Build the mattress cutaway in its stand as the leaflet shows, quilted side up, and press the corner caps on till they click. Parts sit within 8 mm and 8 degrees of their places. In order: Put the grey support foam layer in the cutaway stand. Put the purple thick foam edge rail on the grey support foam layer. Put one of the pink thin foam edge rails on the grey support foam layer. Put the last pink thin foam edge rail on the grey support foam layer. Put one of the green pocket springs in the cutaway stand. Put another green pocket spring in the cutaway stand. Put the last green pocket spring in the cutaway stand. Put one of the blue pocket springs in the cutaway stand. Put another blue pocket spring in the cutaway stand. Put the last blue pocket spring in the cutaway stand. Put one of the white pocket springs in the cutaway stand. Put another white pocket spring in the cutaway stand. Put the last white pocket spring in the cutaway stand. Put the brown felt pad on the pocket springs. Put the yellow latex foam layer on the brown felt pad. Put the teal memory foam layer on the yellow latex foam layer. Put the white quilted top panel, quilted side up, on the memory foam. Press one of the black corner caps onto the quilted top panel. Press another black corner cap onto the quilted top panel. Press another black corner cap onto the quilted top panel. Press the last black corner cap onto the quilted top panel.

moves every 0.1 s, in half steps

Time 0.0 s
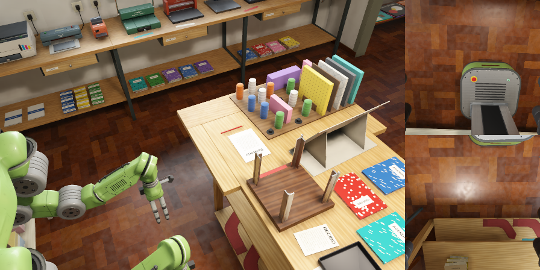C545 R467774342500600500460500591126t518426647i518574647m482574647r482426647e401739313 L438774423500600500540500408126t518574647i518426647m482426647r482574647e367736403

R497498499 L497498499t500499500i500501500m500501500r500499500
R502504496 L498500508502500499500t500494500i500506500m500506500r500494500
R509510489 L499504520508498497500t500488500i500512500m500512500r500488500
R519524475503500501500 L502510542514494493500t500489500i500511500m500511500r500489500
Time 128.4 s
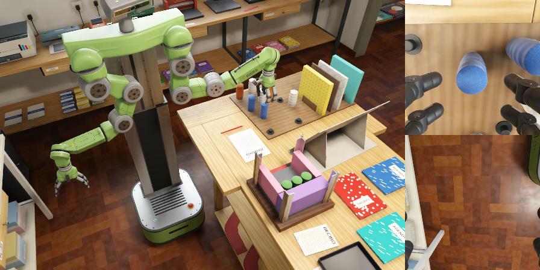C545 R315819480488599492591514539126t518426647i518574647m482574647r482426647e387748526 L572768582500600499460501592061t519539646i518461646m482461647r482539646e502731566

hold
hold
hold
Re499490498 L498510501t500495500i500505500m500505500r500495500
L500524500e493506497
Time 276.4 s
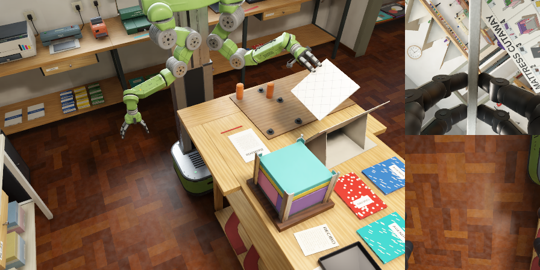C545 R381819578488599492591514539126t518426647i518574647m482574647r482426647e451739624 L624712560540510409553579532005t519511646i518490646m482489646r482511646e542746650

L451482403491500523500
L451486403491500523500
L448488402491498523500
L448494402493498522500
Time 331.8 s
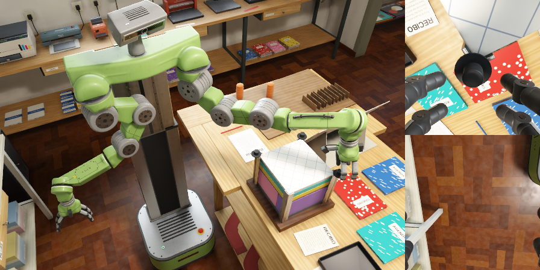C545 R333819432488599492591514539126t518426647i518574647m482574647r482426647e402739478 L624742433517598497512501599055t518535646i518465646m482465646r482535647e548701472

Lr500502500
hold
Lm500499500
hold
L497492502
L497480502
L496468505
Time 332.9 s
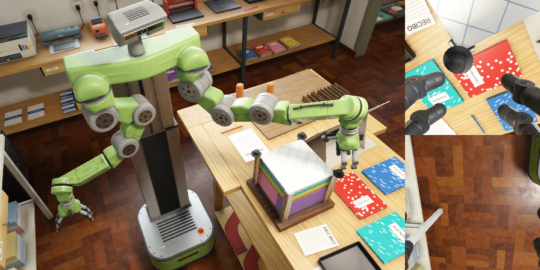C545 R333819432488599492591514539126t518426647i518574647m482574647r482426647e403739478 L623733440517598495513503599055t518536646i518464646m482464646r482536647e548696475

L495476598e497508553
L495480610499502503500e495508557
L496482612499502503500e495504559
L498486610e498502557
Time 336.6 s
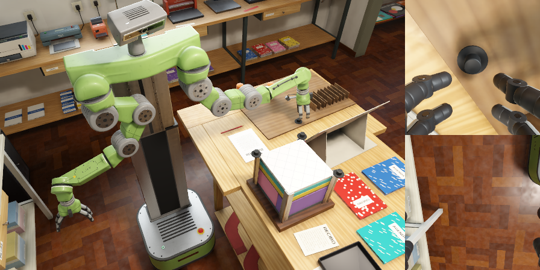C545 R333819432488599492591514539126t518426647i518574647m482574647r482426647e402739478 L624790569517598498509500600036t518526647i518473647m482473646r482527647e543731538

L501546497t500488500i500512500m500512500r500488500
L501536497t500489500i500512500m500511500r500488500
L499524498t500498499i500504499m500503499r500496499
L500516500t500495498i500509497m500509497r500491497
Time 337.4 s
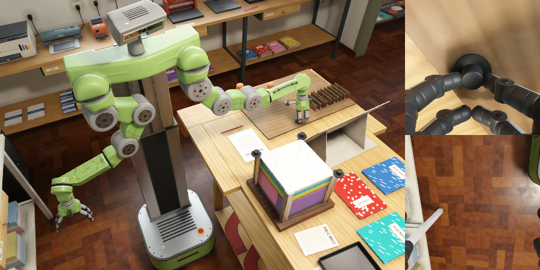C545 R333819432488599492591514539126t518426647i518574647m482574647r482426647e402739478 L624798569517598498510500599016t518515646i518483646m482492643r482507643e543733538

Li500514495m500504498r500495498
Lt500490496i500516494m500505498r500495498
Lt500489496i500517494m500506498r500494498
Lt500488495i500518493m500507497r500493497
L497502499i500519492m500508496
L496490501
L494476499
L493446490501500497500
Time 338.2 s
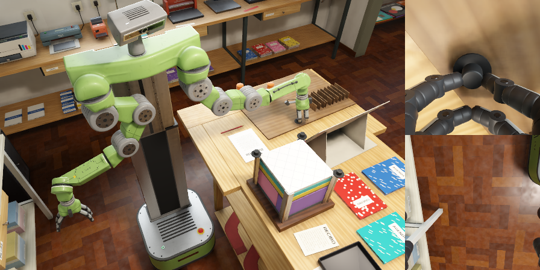C545 R333819433488599492591514539126t518426647i518574647m482574647r482426647e402739478 L624796569517598498510500599015t518515646i518484646m482494643r482505643e543733538

L490424475499500496500
L487410456499502496500
L485410440498504497500
L485414428498506497500
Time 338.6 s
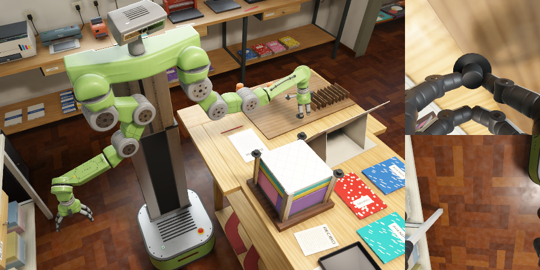C545 R333819433488599492591514539126t518426647i518574647m482574647r482426647e402740478 L622780561521598498511500599015t518515646i518484646m482494643r482505643e539733534

L483420422498506497500e486494469
L481424419496504498500
L478426415496504498500
L479428413495506496500
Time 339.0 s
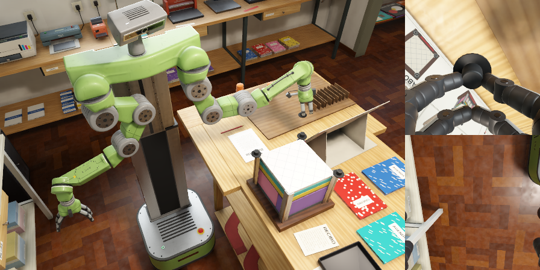C545 R333819432488599492591514539126t518426647i518574647m482574647r482426647e402739478 L619764545524597496514501599015t518515646i518484646m482494643r482505643e535731526

L478432411497506495500
L477434409498506497500
L476436408496506498500
L476438408496504498500
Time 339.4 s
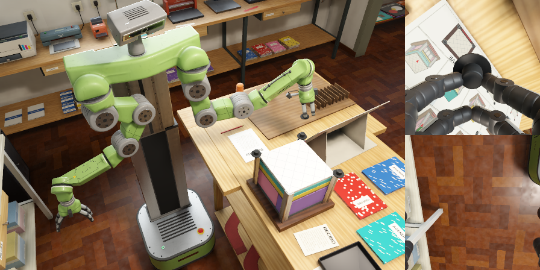C545 R333819432488599492591514539126t518426647i518574647m482574647r482426647e402739478 L615751526527596494518501598015t518515646i518484646m482494643r482505643e531727519

L474442406496504498500
L473444404498506497500
L472448403498506497500
L472454398499506498500
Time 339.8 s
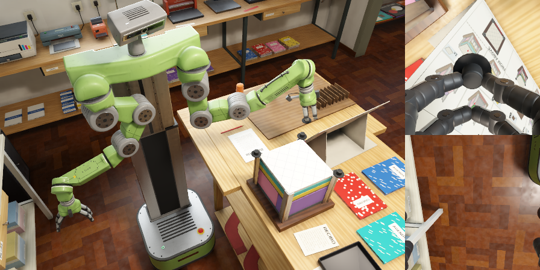C545 R333819432488599492591514539126t518426647i518574647m482574647r482426647e402739478 L610740507530595492521502598015t518515646i518484646m482494643r482505643e527722511

L470460397497506499500
L472470395497506499500e490490461
Re500504500 L472478395499506498500e496502459
L471488394
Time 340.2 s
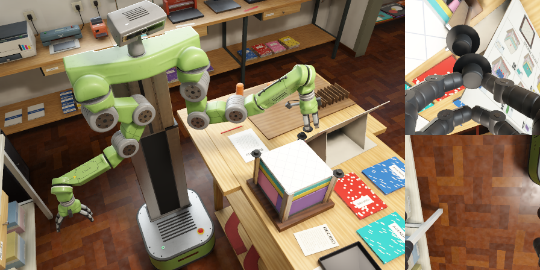C545 R333819432488599492591514539126t518426647i518574647m482574647r482426647e403740478 L605734485530595490525502597015t518515646i518484646m482494643r482505643e525720503

L468492393500504500500
L465498393499506503500
L462496395499506503500
L459498397501506504500
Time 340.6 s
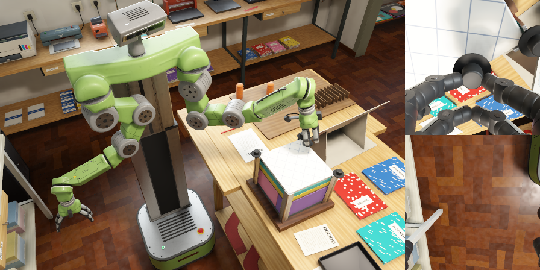C545 R333819432488599492591514539126t518426647i518574647m482574647r482426647e403740478 L598733463529595490528502596015t518515646i518484646m482494643r482505643e522718493

L456500400501506504500
L454500401502506506500
L451500403502504506500
L448498402502504506500
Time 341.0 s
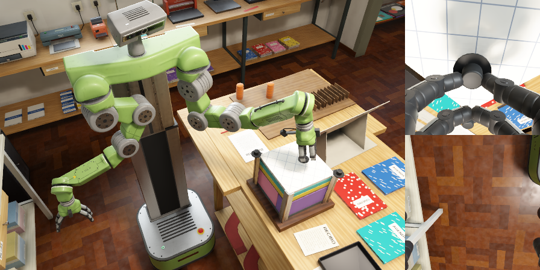C545 R333819432488599492591514539126t518426647i518574647m482574647r482426647e403740478 L589733442525596491531501595015t518515646i518484646m482494643r482505643e520715484

L446498404502506506500e489482452
L444498405503506508500
L444500407503504508500
L446500414502504506500
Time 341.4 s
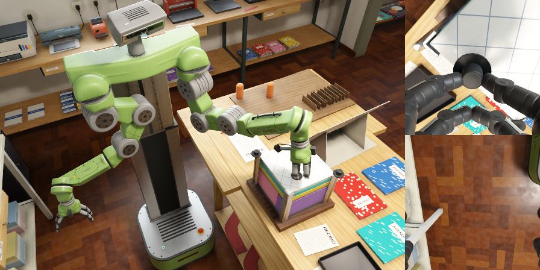C545 R333819432488599492591514539126t518426647i518574647m482574647r482426647e403740478 L578733422520598493534500594015t518515646i518484646m482494643r482505643e518709474

L450498423502504506500
L463496446501504504500
L477498467
L490498485
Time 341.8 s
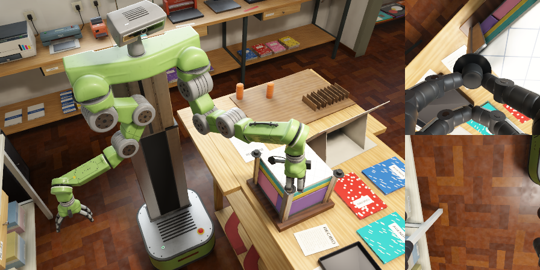C545 R333819432488599492591514539126t518426647i518574647m482574647r482426647e403740478 L570733409517598494536500593015t518515646i518484646m482494643r482505643e517706467

hold
hold
Li499518493r500493496
hold
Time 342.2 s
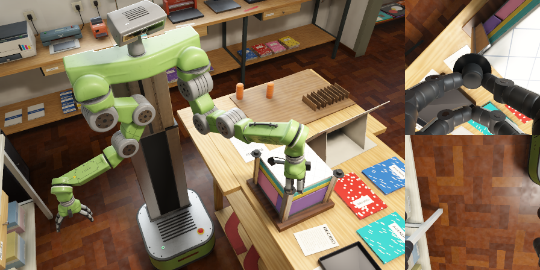C545 R333819432488599492591514539126t518426647i518574647m482574647r482426647e403740478 L570733408517598493537500593015t518515646i518484646m482494642r482505642e517706467

hold
L498500504
hold
hold
L499498503
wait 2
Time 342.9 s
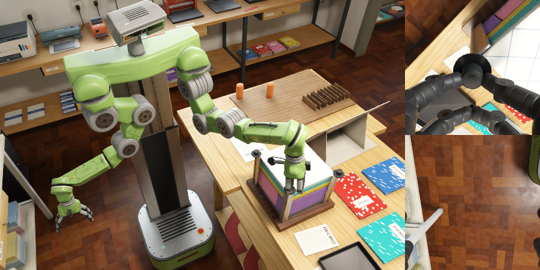C545 R333819432488599492591514539126t518426647i518574647m482574647r482426647e403740478 L570733409517598493537500593015t518515646i518484646m482494642r482505642e516706467

L499508503501500502500
L499518503502500503500
L501526502505500504500
L501528502
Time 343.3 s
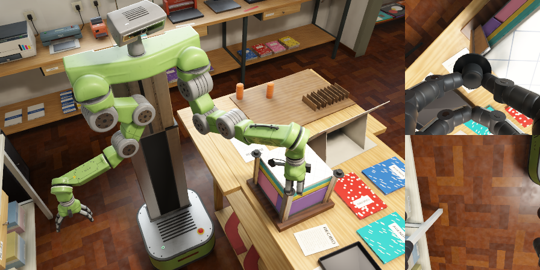C545 R333819432488599492591514539126t518426647i518574647m482574647r482426647e403740478 L570737409515599495537499593015t518515646i518484646m482494642r482505642e517707467

L499526503501500502500
L499522503
L498516501500500500500
L497516502
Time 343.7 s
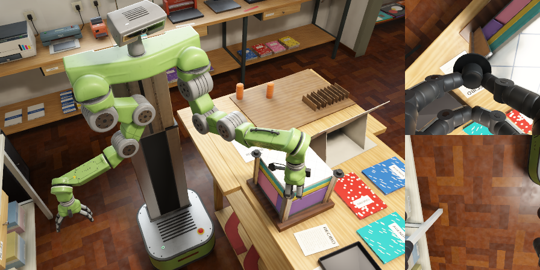C545 R333819432488599492591514539126t518426647i518574647m482574647r482426647e403740478 L571742409514599496537499593015t518515646i518484646m482494642r482505642e517710467

L497516502
L499516503
L499518503
L499522503
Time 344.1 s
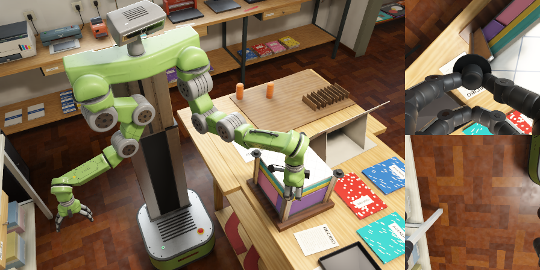C545 R332819432488599492591514539126t518426647i518574647m482574647r482426647e403740478 L570744409515599495537499593015t518515646i518483645m482494642r482505642e517712467

hold
hold
L499510503
L499502503t501488495i499518494
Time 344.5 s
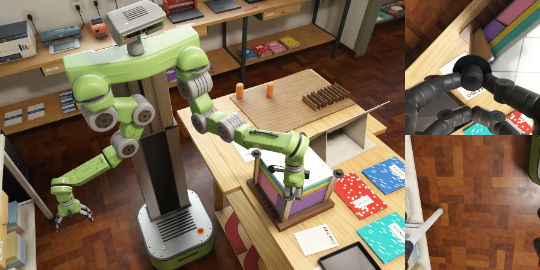C545 R332819432488599492591514539126t518426647i518574647m482574647r482426647e402740478 L570744409514599495536499593016t518515645i518483645m482494642r482505642e517712467

L499496503i499518494
L499490503i499518494
L499490503i499519493
Li499519493
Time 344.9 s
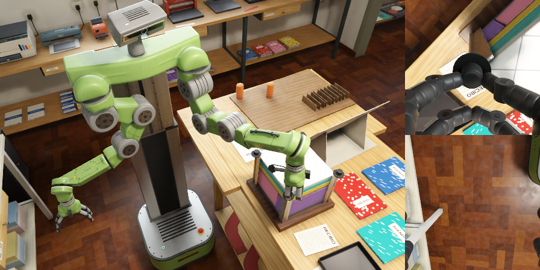C545 R333819432488599492591514539126t518426647i518574647m482574647r482426647e403740478 L571743409514599496537498593015t519515646i518483646m482494642r482505642e517711467

L498492504i499518493
Li499518493
Re501506502 L498498504i499519492
hold
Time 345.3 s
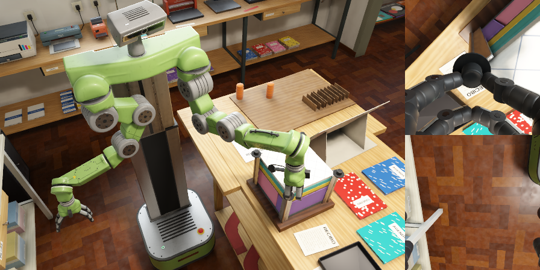C545 R333819432488599492591514539126t518426647i518574647m482574647r482426647e403740478 L571743409514599496537499593015t519515646i518483646m482494642r482505642e517711467

hold
hold
hold
Re501508502
hold
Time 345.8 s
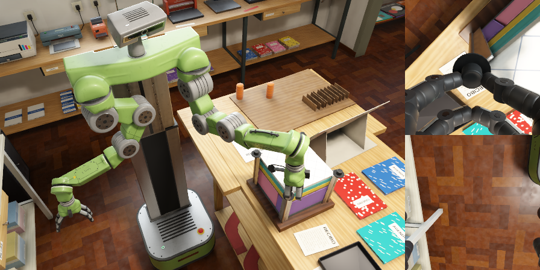C545 R333819432488599492591514539126t518426647i518574647m482574647r482426647e403741478 L571743409514599496537499593015t519515646i518483646m482494642r482505642e517711467

hold
Lm500507496r500494496
Lt500491497i500515495m500504498r500496498
Lt500497499i500505498m500501499r500499499
Lt500501500i500499500m500498500r500501500
Lt500501500i500499500m500497501r500502501
Lt500502499i500499499m500497500r500503500
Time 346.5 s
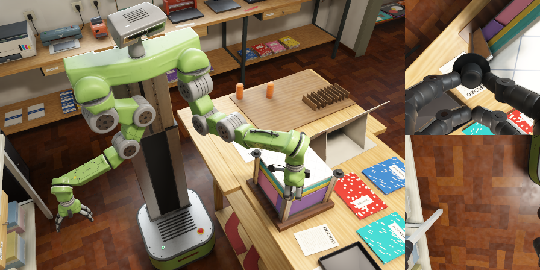C545 R333819432488599492591514539126t518426647i518574647m482574647r482426647e403741478 L571743409514599496537499593019t519516646i518481647m482492642r482507642e517711467

Lt500502499i500499499m500497500r500503500
L498500501t500506500i500495500m500492501r500509501
Li500494500m500489503r500512503
Lt500504501i500497500m500490503r500511503
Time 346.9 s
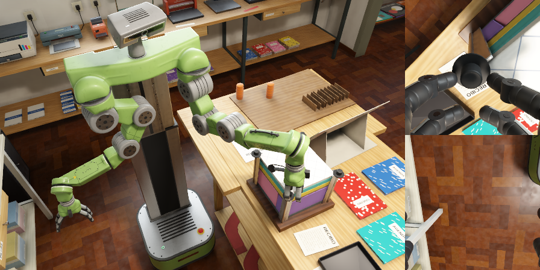C545 R333819432488599492591514539126t518426647i518574647m482574647r482426647e403741478 L571743409514599496537498593030t519522646i518476646m482482645r482517644e517711467

Lt500502501i500499500m500493502r500508503
Lt500502501
Lm500497501r500503501
L498496501
L498486501
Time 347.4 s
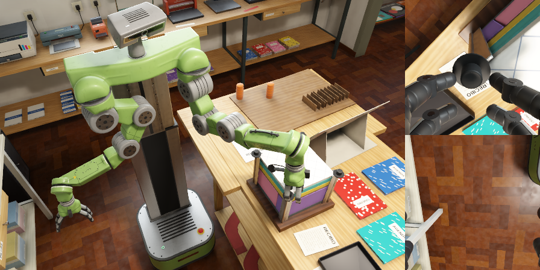C545 R333819432488599492591514539126t518426647i518574647m482574647r482426647e403741478 L571743409514599496537498593032t519524647i518476646m482477646r482523646e517711467

L498474501
L496464501
L489458498
L473462489
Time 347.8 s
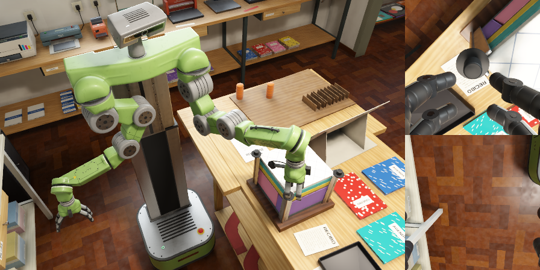C545 R333819432488599492591514539126t518426647i518574647m482574647r482426647e403741478 L570737409514599496537499593032t519524647i518476646m482476646r482524646e517706466

L455468480497500499500
L435468472e469484490
L424468467e467484487
L426468470e470482481
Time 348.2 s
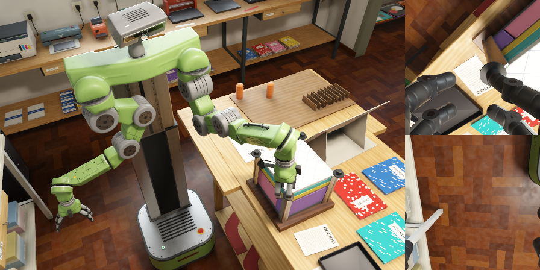C545 R333819432488599492591514539126t518426647i518574647m482574647r482426647e403741478 L558730403515599495537500593032t519524647i518476646m482476646r482524646e511702465

L435472476503500501500e476482483
Re501506502 L454480486
L472486490501500502500
hold
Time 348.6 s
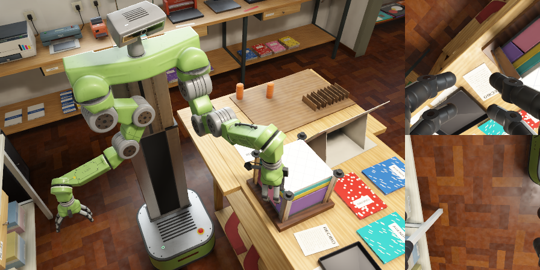C545 R332819432488599492591514539126t518426647i518574647m482574647r482426647e403742479 L548726399515599496537498593032t519524647i518476646m482476646r482524646e507699462

hold
hold
L498498504
hold
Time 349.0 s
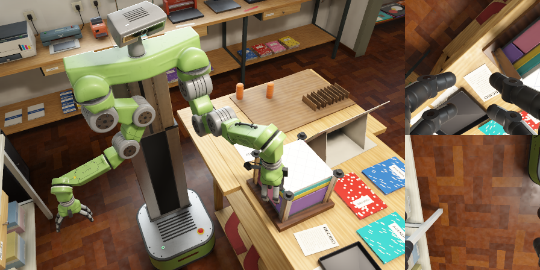C545 R333819432488599492591514539126t518426647i518574647m482574647r482426647e403742479 L548726399514599496537499593032t519524647i518476646m482476646r482524646e507699462

hold
hold
hold
hold
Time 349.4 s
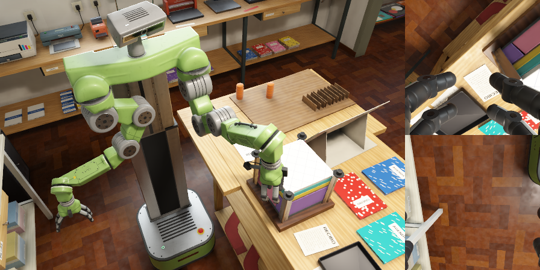C545 R333819432488599492591514539126t518426647i518574647m482574647r482426647e403742479 L548726399514599496537499593032t519524647i518476646m482476646r482524646e507699462

hold
hold
hold
hold
